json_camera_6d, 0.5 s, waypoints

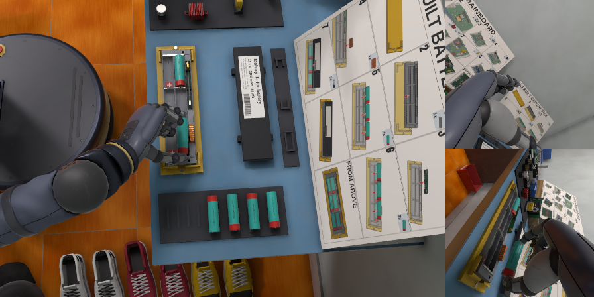R -75 -22 782, 68 13 72, -3 -98 20, 40, tips 16 10 124, 15 85 125, 6 45 63, -10 43 56, -22 42 51. L -86 -447 607, 49 83 -28, -87 44 -22, 96, tips 15 12 123, 21 -106 124, 4 -106 125, -13 -107 122, -28 -104 102. Base. Camera 808, 7 -28 -96
{"right": {"position": [-0.075, -0.022, 0.782], "rotation": [-0.730, 0.157, 0.665, -0.027, -0.979, 0.201], "gripper": 0.040, "thumb": [0.016, 0.010, 0.124], "index": [0.015, 0.085, 0.125], "middle": [0.006, 0.045, 0.063], "ring": [-0.010, 0.043, 0.056], "little": [-0.022, 0.042, 0.051]}, "left": {"position": [-0.086, -0.447, 0.607], "rotation": [0.059, -0.350, -0.935, -0.871, 0.440, -0.220], "gripper": 0.096, "thumb": [0.015, 0.012, 0.123], "index": [0.021, -0.106, 0.124], "middle": [0.004, -0.106, 0.125], "ring": [-0.013, -0.107, 0.122], "little": [-0.028, -0.104, 0.102]}, "base": [0.000, 0.000, 0.000]}

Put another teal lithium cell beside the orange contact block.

{"right": {"position": [-0.077, -0.025, 0.798], "rotation": [-0.691, 0.249, 0.679, -0.081, -0.960, 0.269], "gripper": 0.025, "thumb": [0.016, 0.025, 0.123], "index": [0.016, 0.070, 0.124], "middle": [0.006, 0.045, 0.063], "ring": [-0.010, 0.042, 0.056], "little": [-0.022, 0.042, 0.051]}, "left": {"position": [-0.086, -0.447, 0.608], "rotation": [0.059, -0.350, -0.935, -0.871, 0.440, -0.220], "gripper": 0.096, "thumb": [0.015, 0.012, 0.123], "index": [0.021, -0.106, 0.124], "middle": [0.004, -0.106, 0.125], "ring": [-0.013, -0.107, 0.122], "little": [-0.028, -0.104, 0.102]}, "base": [0.000, 0.000, 0.000]}
